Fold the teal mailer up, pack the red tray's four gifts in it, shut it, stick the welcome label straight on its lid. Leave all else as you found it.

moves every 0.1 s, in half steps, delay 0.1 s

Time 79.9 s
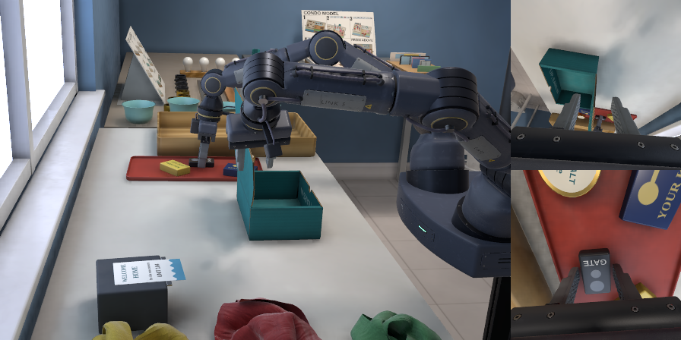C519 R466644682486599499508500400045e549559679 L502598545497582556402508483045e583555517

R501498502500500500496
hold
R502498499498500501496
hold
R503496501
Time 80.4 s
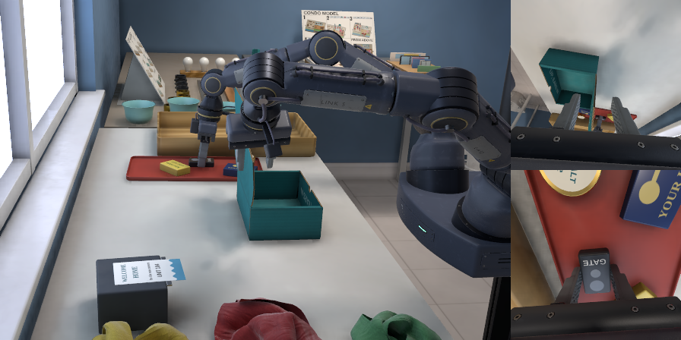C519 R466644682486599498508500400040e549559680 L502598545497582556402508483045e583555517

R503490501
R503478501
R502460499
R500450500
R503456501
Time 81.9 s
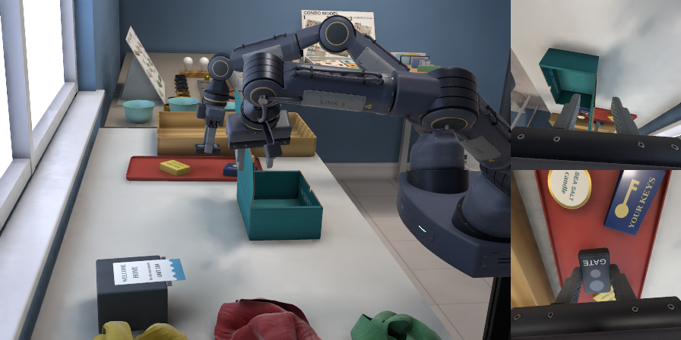C519 R473631674486599496522500402040e556547678 L502598545497582556402508483045e583555517

R572474427500460500500
R571474426500460500500
R568474429500462500500
R566476426499460498500
R564478427501462497500
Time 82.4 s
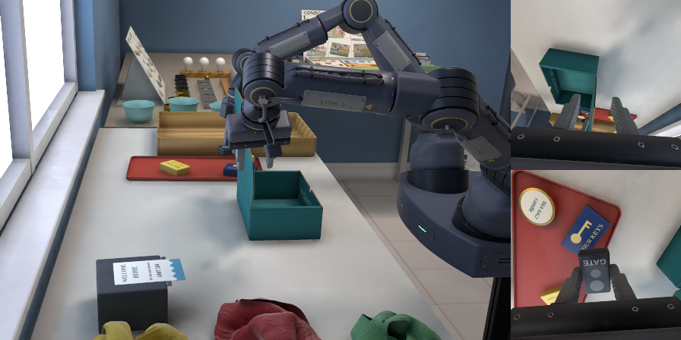C519 R491625655488599492555500417040e568534677 L502598545497582557402508483045e583555517

R561480424499462498500
R559480421500460500500
R553484419500460500500
R549490415500462500500
R544492411500462500500
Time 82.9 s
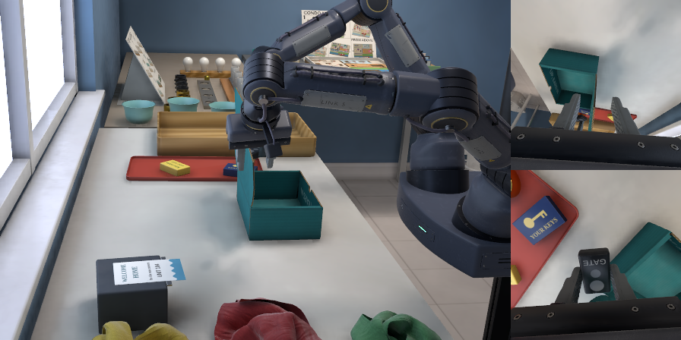C519 R506621632492599488583500444040e573529674 L502598545497582557402508483045e582555517

R540494408500462500500
R540496408499460498500
R538496409499462498500
R536496409498462501500
R536496409498462501500
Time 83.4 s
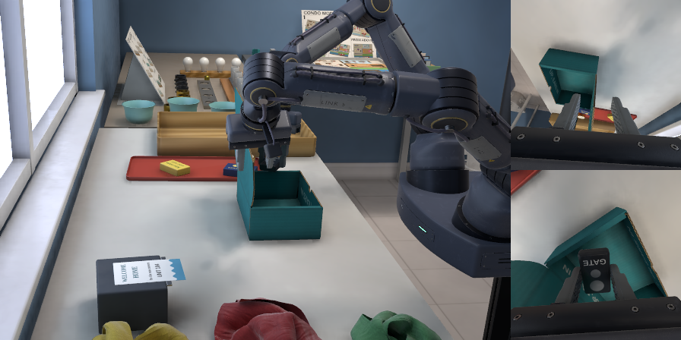C519 R515620610496599486596500473040e571530665 L502598545497582557402508483045e583555517

R537496410500462500500
R538496412500462500500
R537498415498462501500
R532502422498466501500
R525518442500474500500
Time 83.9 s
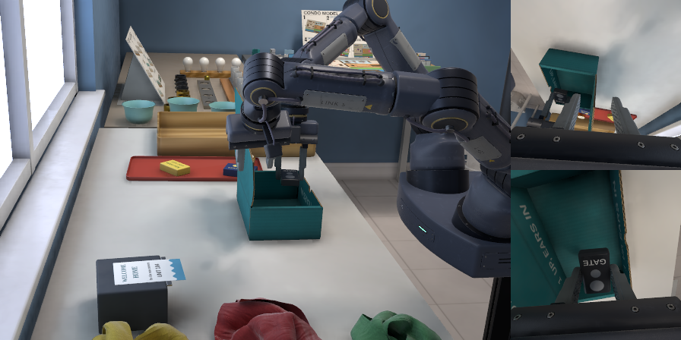C519 R524620587501599486600500506040e568534654 L502598545497582557402508483045e583555517

R517538461500482500500
R508564482
R504580495
R502578503
R502560503
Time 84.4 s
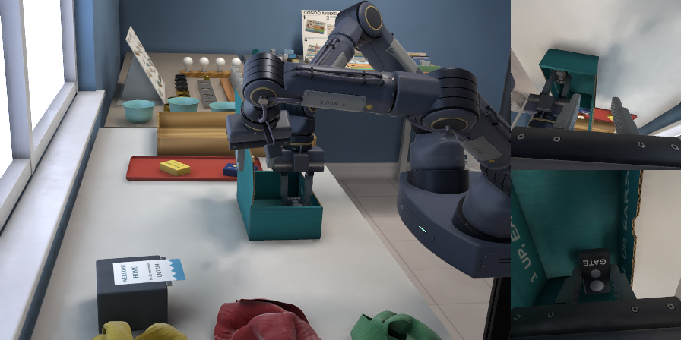C519 R526637581502599486599500514040e562541647 L502598545497582557402508483045e583555517

R502542503
R502532503500500500510
R501516502500500500509
hold
hold
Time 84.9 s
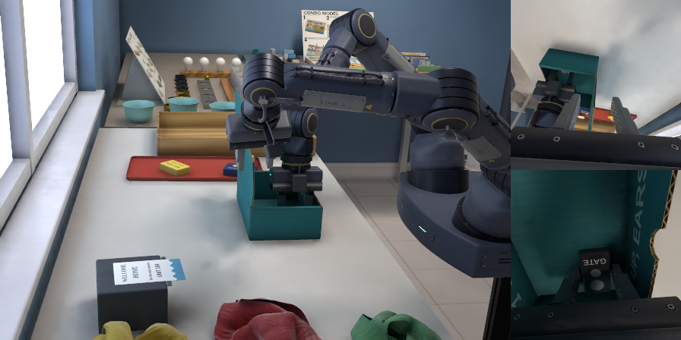C519 R526644581502599486599500514050e560544646 L502598545497582557402508483045e583555517

R501498502
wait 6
R502498503
hold
hold
hold
R501482502
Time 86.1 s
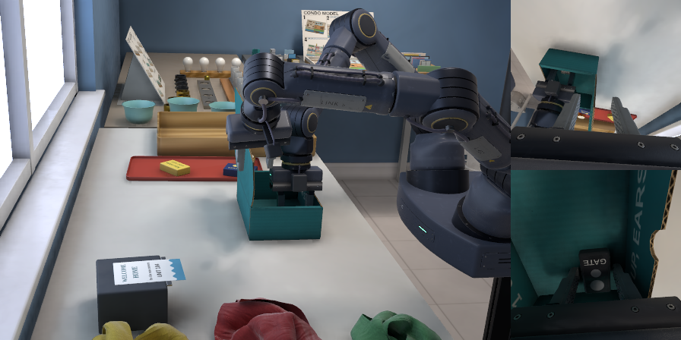C519 R526644581502599486599500514049e560544646 L502598545497582557402508483045e583555517

R501462502
R501430502
R502412503500500500504
R499410510
R495428519498504501507
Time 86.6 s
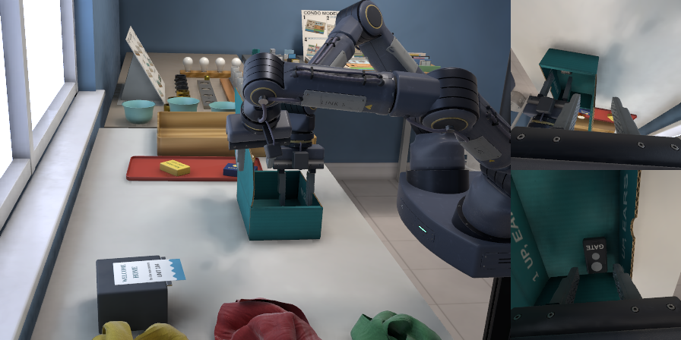C519 R526627582502599486599500514049e565537650 L503598545497582557402508483045e583555517

R487454542496508500500
R481476564494512501511
R472490585494518501500
R467496601492522502504
R464500607490522503500
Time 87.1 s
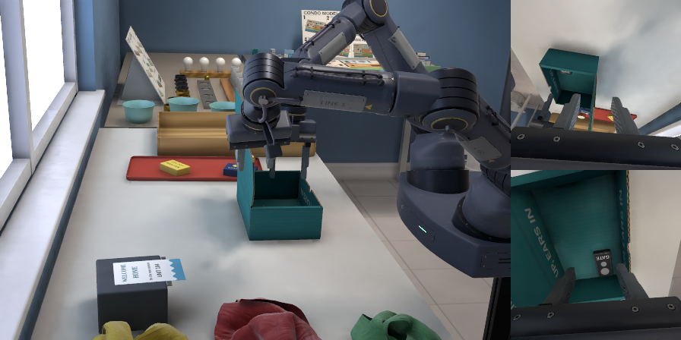C519 R519621602498598480600502499064e569532664 L502598545497582557402508483045e582555517

R463500610490522503504
R465498605492522502500
R465498605492522502504
R465500605492522502500
R464502607493522504504
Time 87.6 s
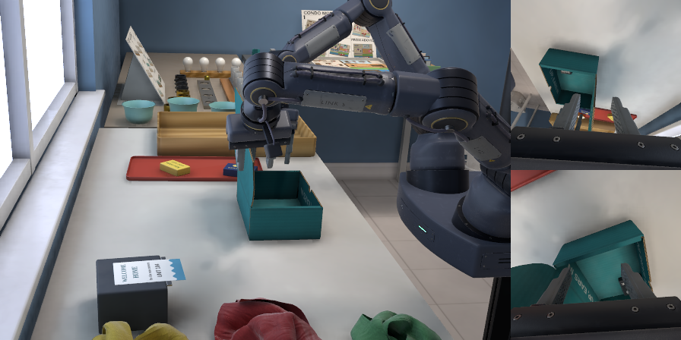C519 R510621627492596474598503481072e575530681 L502598545497582557402508483045e583555517

R463506606493522504500
R463508601492522502504
R457512586492520502500
R447514569492520502504
R428518555492520502500
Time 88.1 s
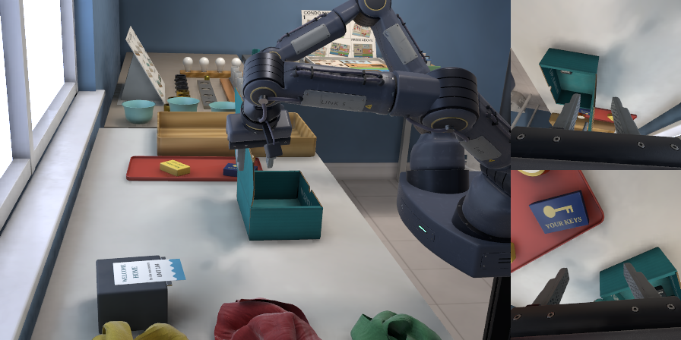C519 R499624651484594469592503462084e575533691 L502598545497582557402508483045e583555517

R410518544493522504504
R395520538493524504500
R393518530491524505503
R391518527491524505500
R393518526491522505500
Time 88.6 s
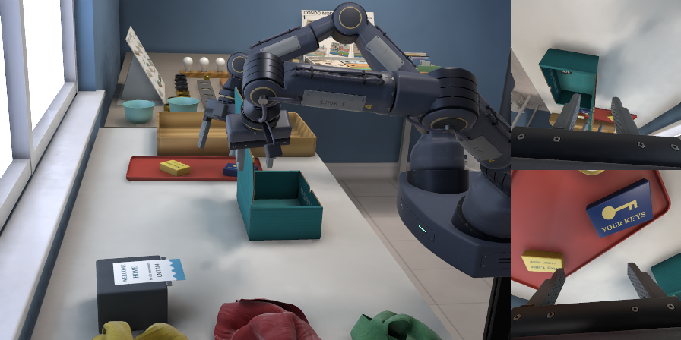C519 R469629662474591466582502442091e560547691 L502598545497582556402508483045e583555517

R396518527492522502500
R402516526492520502500
R425512517495516503500
R453506510496510505503
R479500503497506504500
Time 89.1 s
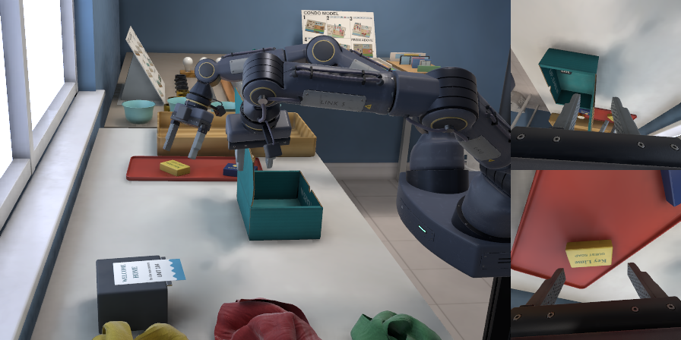C519 R450633667468588465573500432091e546568686 L502598545497582556402508483045e583555517

hold
R502498499
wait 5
R502498499
hold
hold
hold
R504508500
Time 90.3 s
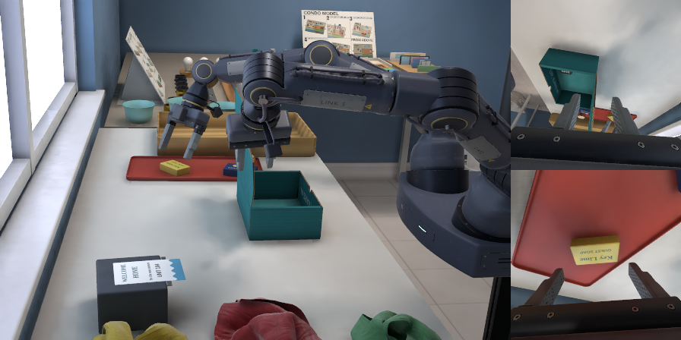C519 R449633667467588465572500431094e546569686 L502598545497582556402508483045e583555517

R503518498
R502534499
R502542499
R504540500
R504526500
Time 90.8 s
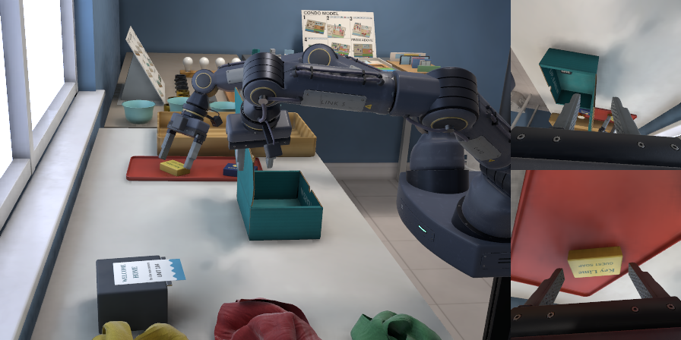C519 R449642666468588465572500431094e545572687 L502598545497582556402508483045e583555517

R503512501
hold
hold
R503498501500500500496
hold
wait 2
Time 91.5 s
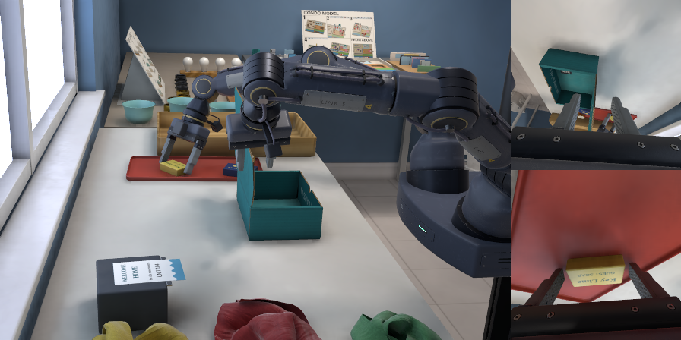C519 R449643666468588465572500431090e545572687 L502598545497582556402508483045e583555517

R502498499500500500496
hold
R502498499500500500496
hold
R503498501500500500496
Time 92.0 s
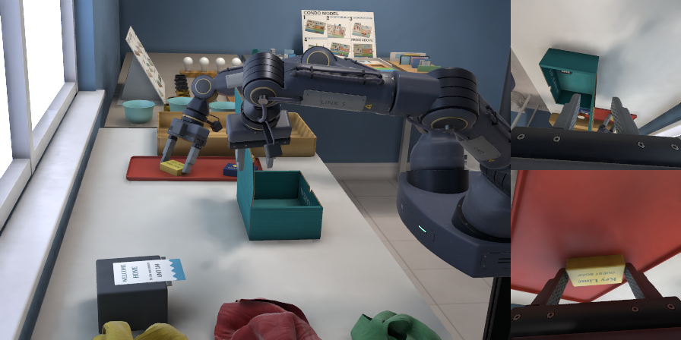C519 R449643666468588465572500431078e545573687 L502598545497582556402508483045e583555517

hold
R503498501500500500496
hold
R503498498500500500496
hold
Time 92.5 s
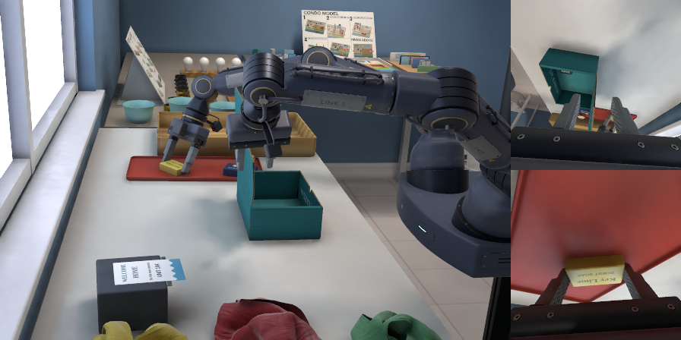C519 R449643666468588465572499431075e545573687 L502598545497582556402508483045e583555517

hold
R503490501
R503478501
R501460502
R503452501
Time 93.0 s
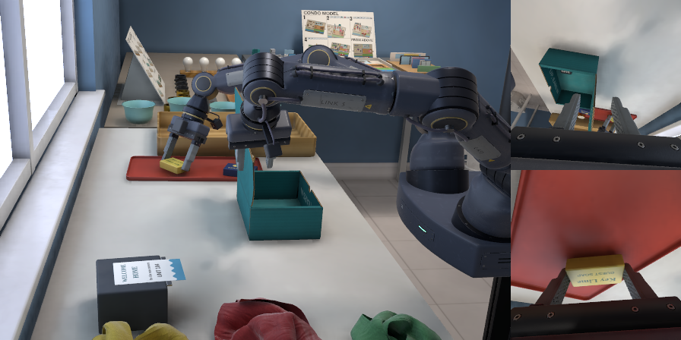C519 R449638667468588465572499431075e545571686 L502598545497582556402508483045e583555517

R502454499
R502468499
R503484501
hold
R503498501
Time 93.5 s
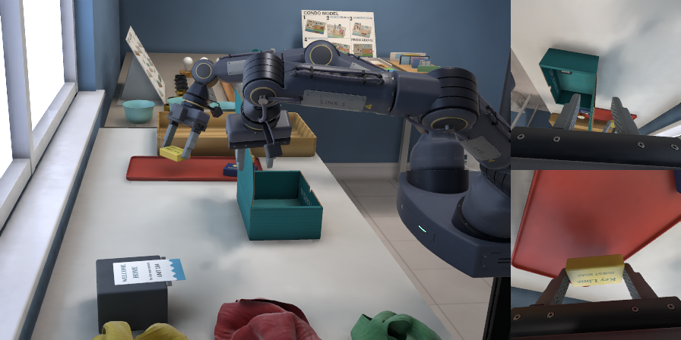C519 R449633666468588465572499431075e546568686 L502598545497582556402508483045e583555517

hold
R504498500
R515494494501504502500
R532490487501508502500
R557484475500512500500
R580480466500516500500
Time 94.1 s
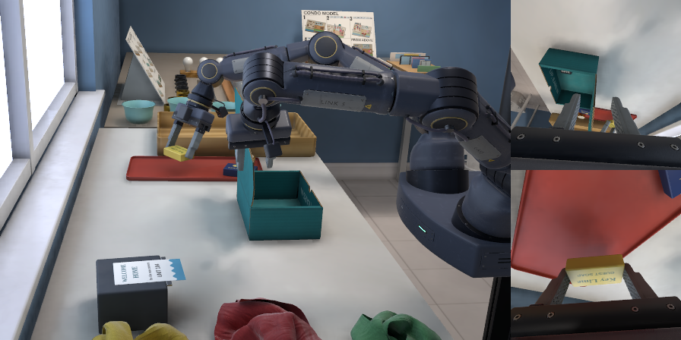C519 R455632664466588467569500427075e551558688 L502598545497582556402508483045e583555517

R596474459500518500500
R601474459499520498500
R603476458499520498500
R603478455501522497500
R601478455501522497500
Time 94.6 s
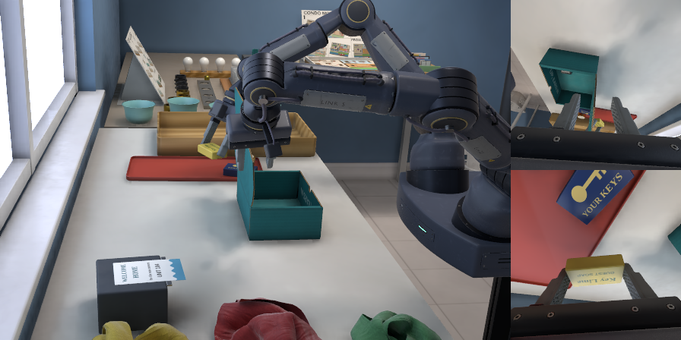C519 R483625652459588475552500415075e570534684 L502598545497582557402508483045e583555517

R594478451500520500500
R582480447500520500500
R569482438499520498500
R552484425499522498500
R537488415500522500500
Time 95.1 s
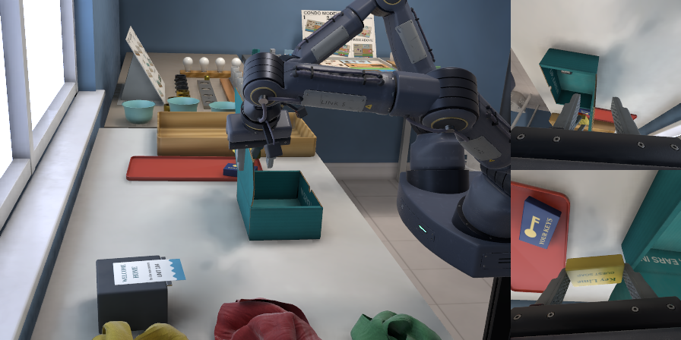C519 R500621637456588482537499407075e584523672 L502598545497582556402508483045e582555517

R521490403502522499500
R511494397500522500500
R507496398500520500500
R504500406500518500500
R503514427498514501500
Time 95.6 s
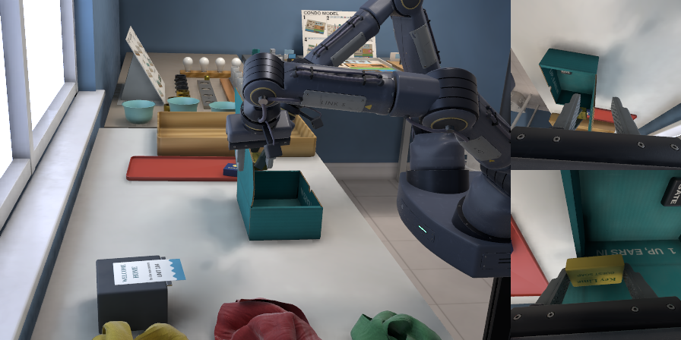C519 R503620610454588492518500402075e587523648 L502598545497582557402508483045e582555517

R502534455498510501500
R502562478
R501582493
R503582501
R504562503
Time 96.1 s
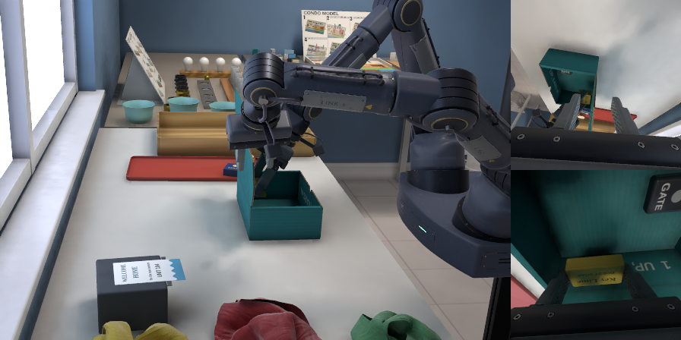C519 R503636605453588493515500401075e582530634 L502598545497582557402508483045e582555517

R502542503
R502532503500500500510
R501518502500500500509
hold
R503498501
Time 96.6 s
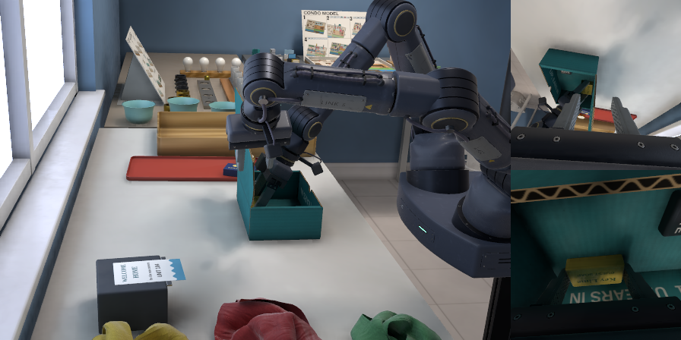C519 R503643605453588493515500401085e579534631 L502598545497582557402508483045e583555517

hold
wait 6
R499500503
hold
hold
hold
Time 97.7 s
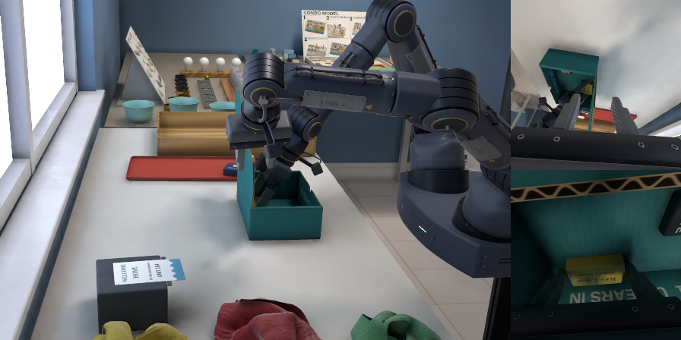C519 R503644605453588493515500401084e579534631 L502598545497582557402508483045e582555517

R502482503
R502460503
R503428501
R504408503
R506414510
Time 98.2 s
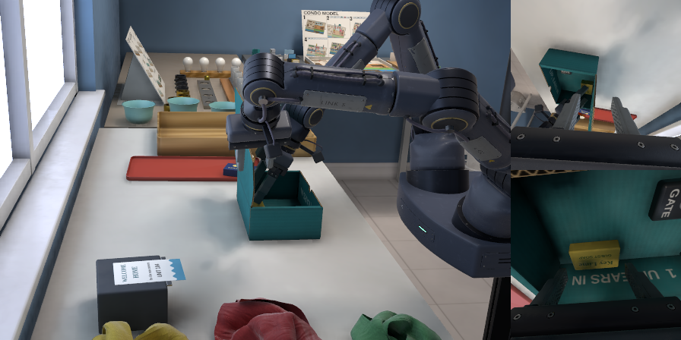C519 R503628605453588493515500401084e584528637 L502598545497582557402508483045e583555517

R511434524501500497497
R526462545502500495500
R538480568501502493500
R549496587501500490500
R552502597502500487497
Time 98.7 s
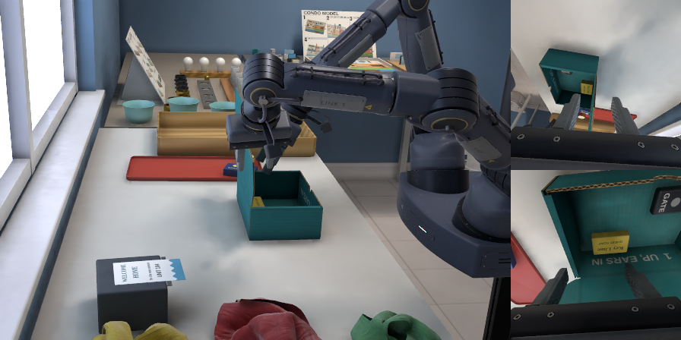C519 R510621619458590494515500401081e591520651 L502598545497582557402508483045e582555517

R553504601502500487500
R552504604502500487500
R538506600502500487500
R523510597502502487500
R501514596503502489500
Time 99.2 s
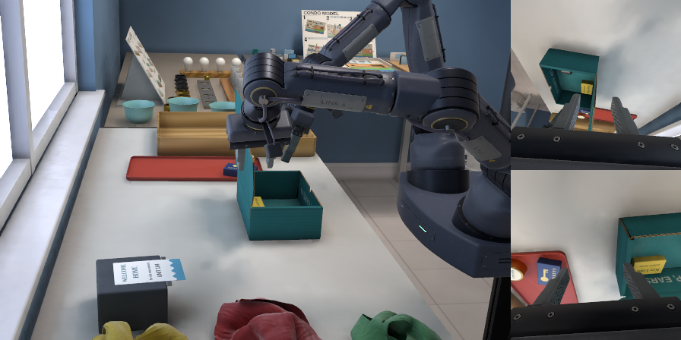C519 R521623644468595495514500401079e596518670 L502598545497582557402508483045e582555517

R485516596503500489496
R464520594500500488500
R449522593500500488500
R441524591503500489500
R440522589503500489500
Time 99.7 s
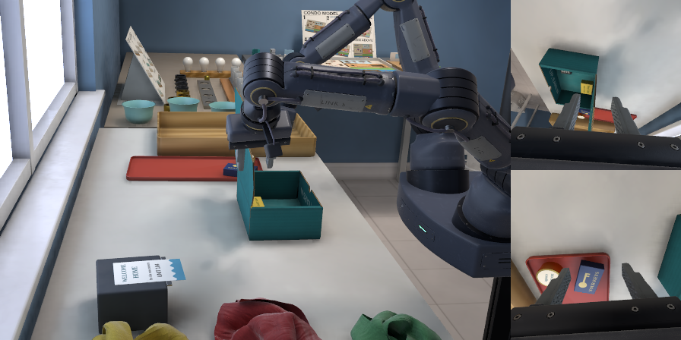C519 R511629669478597496514500401075e585523677 L502598545497582556402508483045e582555517

R440522589501500490500e432542511
R442522585501500490500
R457516566
R472510541503500496500
R488504520
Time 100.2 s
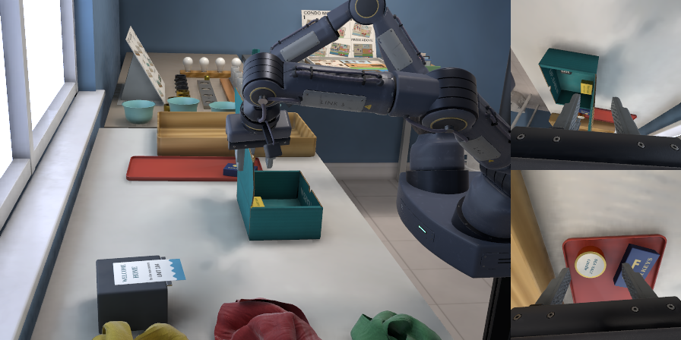C519 R498634687486599497514500401075e572532680 L502598545497582556402508483045e583555517

hold
hold
hold
hold
R502506499
R502516499
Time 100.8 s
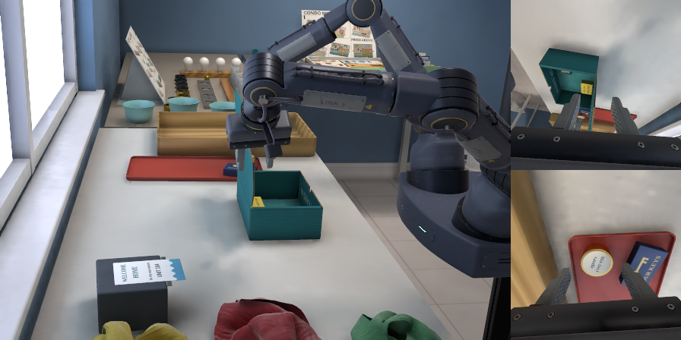C519 R497635688486599498515500401075e571533680 L502598545497582556402508483045e583555517

R502528499
R501536502
R501532502
R502524499
R502510499
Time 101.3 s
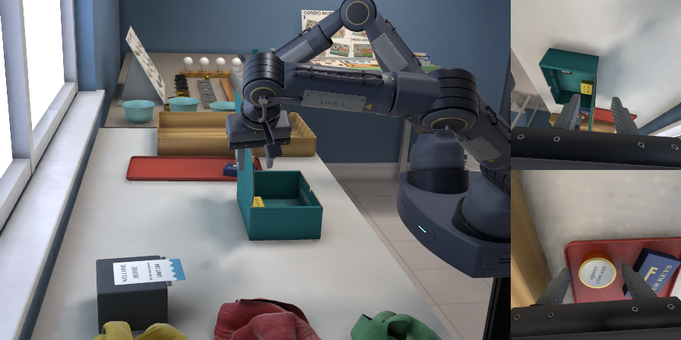C519 R497642688486599498515500401075e567536680 L502598545497582556402508483045e582555517

hold
hold
R503498501500500500496
hold
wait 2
R500498500498500501496
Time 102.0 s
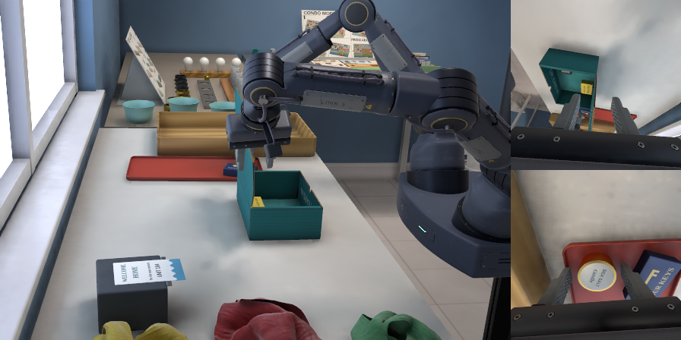C519 R497643688486599498515500401067e567536680 L502598545497582556402508483045e583555517

hold
R501498502500500500496
hold
R502500499500500500496
hold
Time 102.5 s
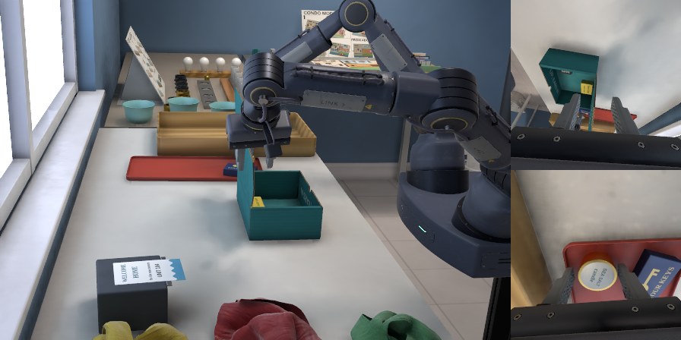C519 R497643688486599498515500401060e567536681 L502598545497582556402508483045e583555517

R503500501500500500496
R503498501
R503498501500500500496
hold
R502498499500500500496
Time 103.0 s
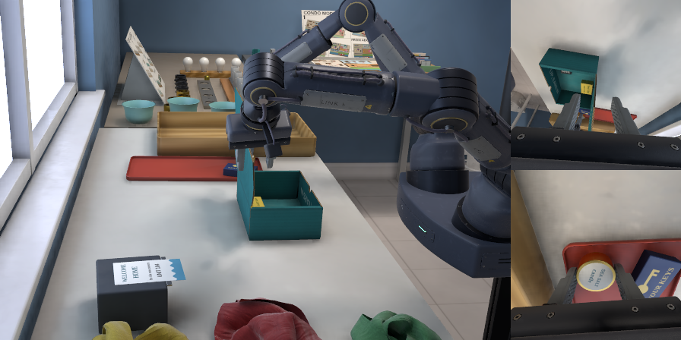C519 R497643688486599498515500401053e567536681 L502598545497582556402508483045e583555517

hold
hold
R501490502
R501478502
R503462501
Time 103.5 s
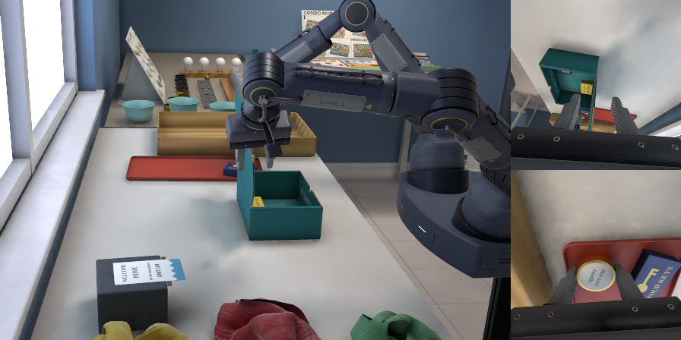C519 R497641688486599498515500401053e568535681 L502598545497582556402508483045e583555517

R503452501
R502456499
R500468500
R500484500
hold
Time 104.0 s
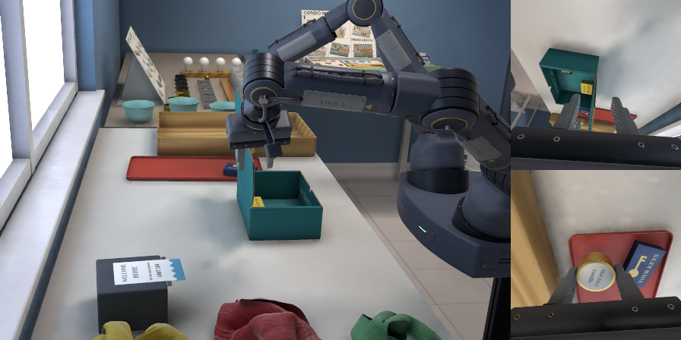C519 R497632688486599498515500401053e572532681 L502598545497582556402508483045e582555517

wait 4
R504500500
hold
R502498499
hold
hold
R504494486
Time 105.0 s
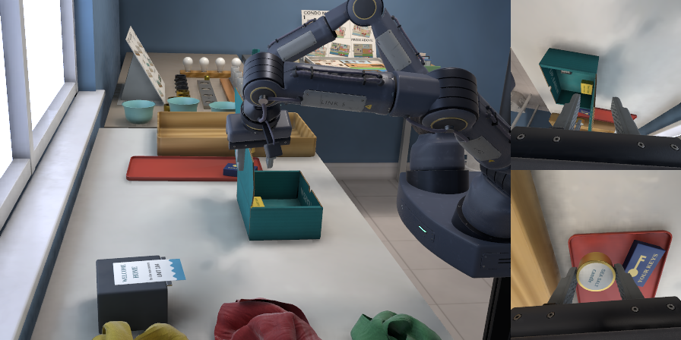C519 R497632688486599498515500401053e572532681 L502598545497582556402508483045e583555517

R506488467
R509480438
R511474413
R513472401
R514470395
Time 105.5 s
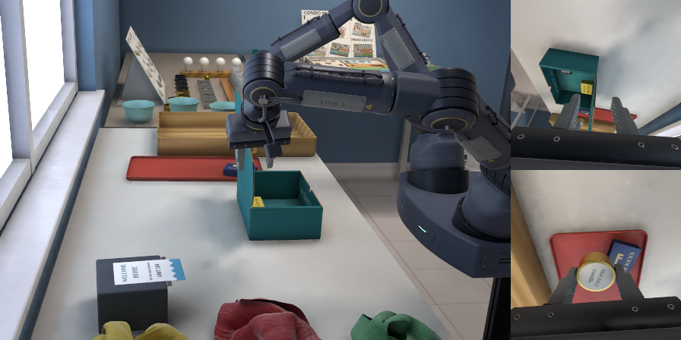C519 R499628673486599498515500401053e575529674 L502598545497582556402508483045e583555517

R514470395
R512470395
R513472394
R514474395
R514480395
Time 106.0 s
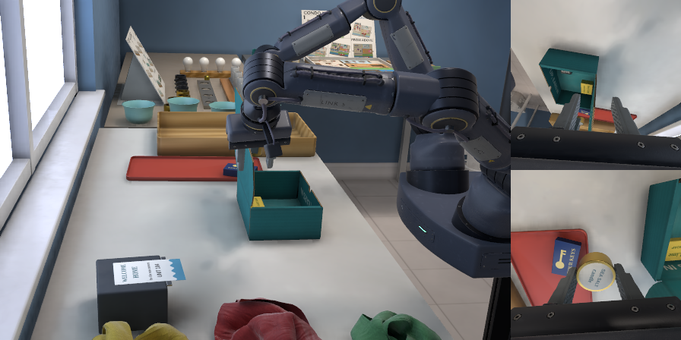C519 R502620643486599498514500401053e578526663 L502598545497582556402508483045e582555517

R514486391
R513490394
R512494392e498512435
R512496392
R513498394
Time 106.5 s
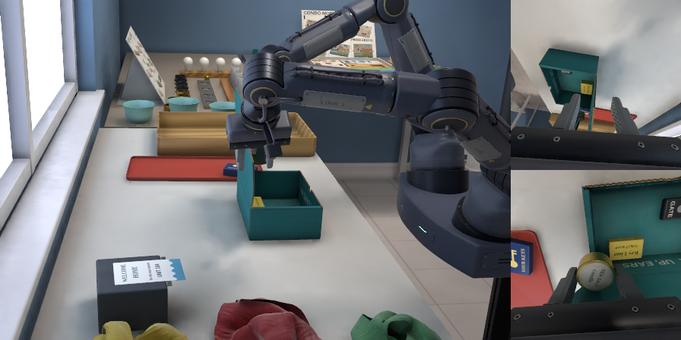C519 R505618617486599498514500401053e578528647 L502598545497582557402508483045e582555517

R515500393
R514500391
R512502399
R511506413
R510522437
